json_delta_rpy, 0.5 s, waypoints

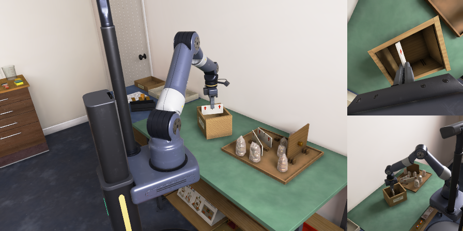R 478 338 147, 1 0 -100, -36 -93 0, 3. Base. Camera -238 -882 782, 33 84 -43, 91 -40 -9

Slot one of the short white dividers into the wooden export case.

{"arm": {"position": {"x": 0.0, "y": 0.2, "z": -31.5}, "rotation": {"roll": 0.0, "pitch": -0.1, "yaw": 8.5}, "grip": 0.00}}
